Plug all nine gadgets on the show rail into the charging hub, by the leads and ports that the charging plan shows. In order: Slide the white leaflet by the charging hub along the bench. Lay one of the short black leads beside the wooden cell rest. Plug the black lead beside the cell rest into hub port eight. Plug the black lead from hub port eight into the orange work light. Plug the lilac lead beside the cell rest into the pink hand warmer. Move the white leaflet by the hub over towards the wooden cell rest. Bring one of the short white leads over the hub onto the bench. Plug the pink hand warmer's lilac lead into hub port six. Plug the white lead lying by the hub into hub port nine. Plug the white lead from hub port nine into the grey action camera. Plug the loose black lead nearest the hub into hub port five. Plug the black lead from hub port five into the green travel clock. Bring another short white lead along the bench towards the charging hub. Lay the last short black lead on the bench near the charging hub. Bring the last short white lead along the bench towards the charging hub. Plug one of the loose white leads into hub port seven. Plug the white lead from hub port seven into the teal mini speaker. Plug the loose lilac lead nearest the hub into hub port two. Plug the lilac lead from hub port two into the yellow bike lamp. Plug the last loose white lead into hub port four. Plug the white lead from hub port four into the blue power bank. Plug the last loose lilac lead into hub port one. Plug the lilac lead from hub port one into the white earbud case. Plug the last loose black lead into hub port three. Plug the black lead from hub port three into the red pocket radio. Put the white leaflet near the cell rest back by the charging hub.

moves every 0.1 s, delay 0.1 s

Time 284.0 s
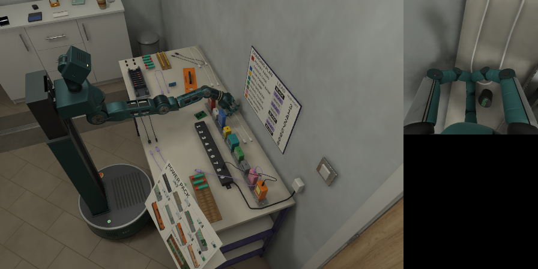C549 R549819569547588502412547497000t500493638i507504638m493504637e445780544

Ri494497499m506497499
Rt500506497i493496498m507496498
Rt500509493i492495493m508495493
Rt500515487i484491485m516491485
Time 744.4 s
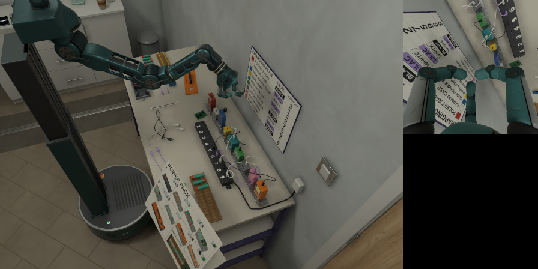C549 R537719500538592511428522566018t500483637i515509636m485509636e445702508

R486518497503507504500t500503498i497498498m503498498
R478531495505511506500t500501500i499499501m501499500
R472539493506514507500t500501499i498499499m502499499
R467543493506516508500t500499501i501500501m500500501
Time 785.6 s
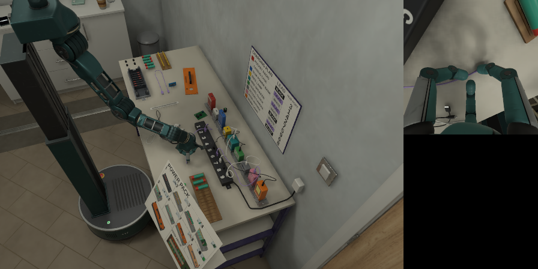C549 R483813482501600499419500441018t500485637i520512651m488507636e409738496

R497495501i513508504
R498486500i507504502
R499484500i497498499
R499490501i493496498
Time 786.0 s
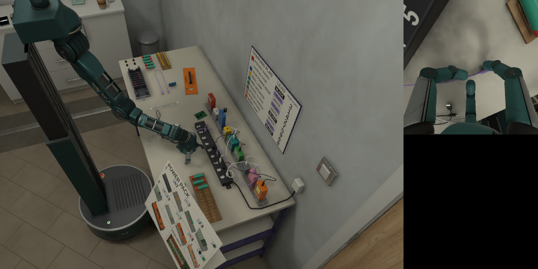C549 R483811483500600500419500441027t500485637i532518655m488507636e408739496

R500496501i493496498
hold
hold
hold
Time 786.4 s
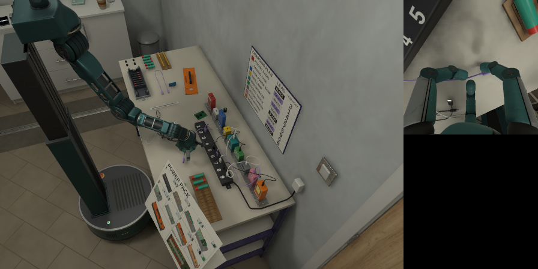C549 R483809483500600500419500441022t500485637i525514653m488507636e408739496

hold
hold
hold
hold
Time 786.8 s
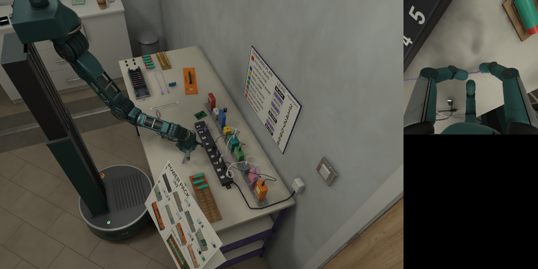C549 R482809483500600500419500441021t500485637i524514653m488507636e408739496

hold
hold
hold
hold
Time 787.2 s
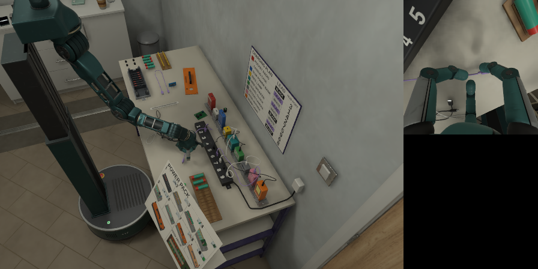C549 R483809483500600500419500441021t500485637i524514653m488507636e408739496

hold
hold
hold
R497499499497506500500t500498500i510506498m498501500
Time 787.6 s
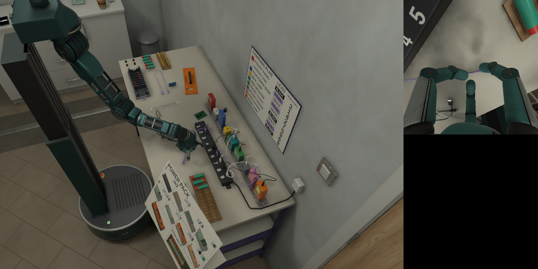C549 R483809483500600500419500441021t500485637i524514653m488507636e408739496

R493498498494513500500i507504489
R491498499492516500500i502501484
R491498499491516501500i497498487
R491498499491516501500i493496493
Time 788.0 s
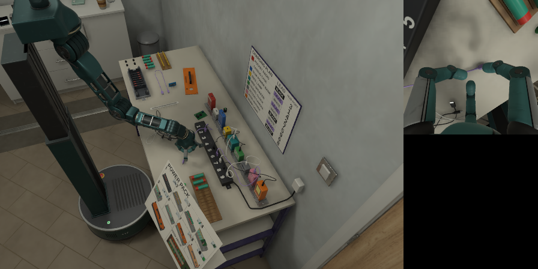C549 R480808482499600493411496454027t500484637i529517643m486508636e403742500

R492498499492515500500i492495498
R495499499495510500500i490494499
Rt500501499i499499499m502499499
Rt500505497i495497496m507496495
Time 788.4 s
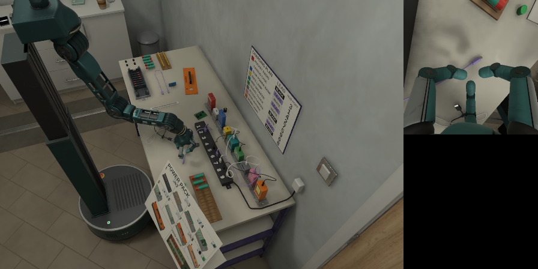C549 R477807481496599483404492473021t500483637i520512637m486508636e399745503

Rt500501500i497498500m499500500
Rt500499501i497498501m498501501
Ri498499502
R501502499500499500500i498499501
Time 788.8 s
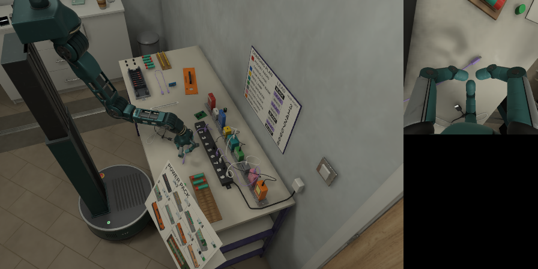C549 R477807481496598483404491473015t500485636i516510636m488507635e399745504

R503512495500497500500i498499500
R505522490500495500500
R503523492500496500500
R501517496
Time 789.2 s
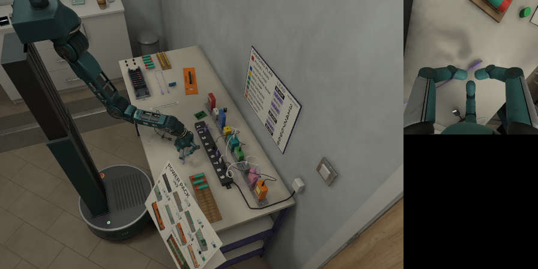C549 R478812479496598483405491470016t500484636i515508636m486508636e401744502

R500511500
R500507500
R498505501
R497503501
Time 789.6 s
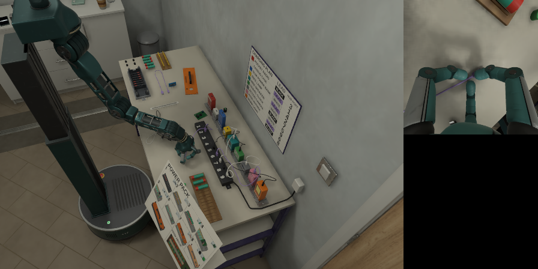C549 R479817478497598483406491468016t500484636i514508636m486508636e403743501

R496503501i500500501
R496503501
R495503501
R495504501
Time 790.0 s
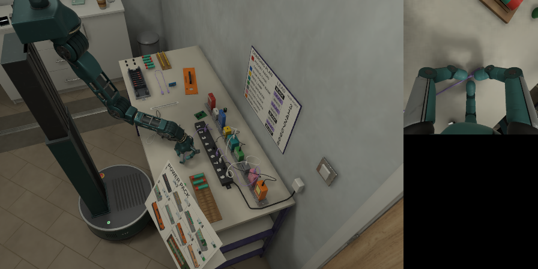C549 R478818478497598483406492468015t500484636i514508635m486508636e402743502

R495505501i501501502
R495506501i502501503
R496507501i502501504
R497507501
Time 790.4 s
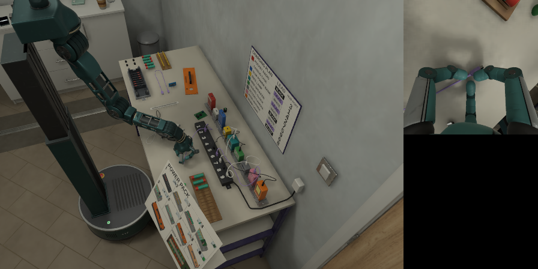C549 R477818478498598482406492468014t500484636i513507634m486508636e400744502

Ri503502506
R497507502i504502506
Ri505503507
hold
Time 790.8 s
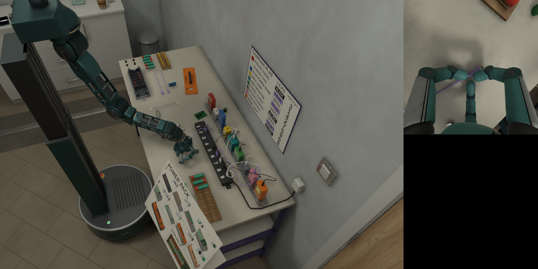C549 R477818478498598482406492468014t500484637i512507634m486508636e401744502

R497506502i505503508
R498501501501499501500i506503508
R499497501501497501500i506503508
R499496500i506504507
R499497500
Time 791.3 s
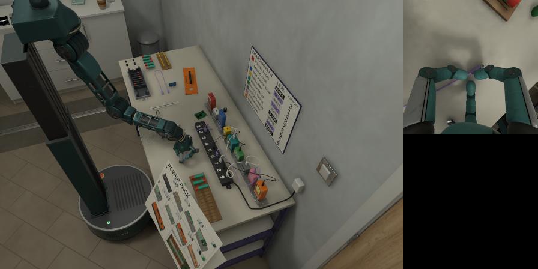C549 R477817479498598483406492466016t500484637i515508638m486508636e400744502

hold
Ri502501501
R500500500i501500499
Ri500500498
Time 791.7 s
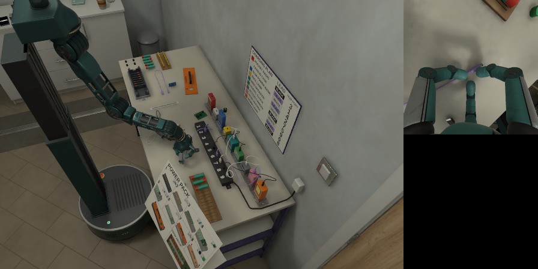C549 R476816479498598483406492466018t500484636i518510641m486508636e400744502

Ri499499497
R500500500t500497500i499500497m498501500
R498499501i500500497m497502500
R496499502i500500498
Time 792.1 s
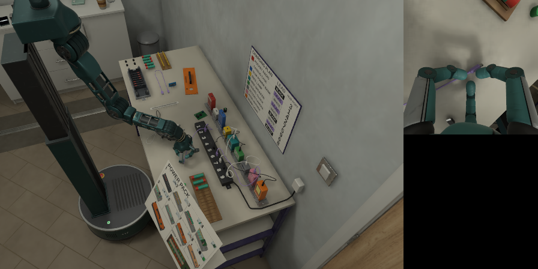C549 R476817479497599483406492466019t500482637i517510638m485508636e400744502

R496500501
R496501501
hold
hold
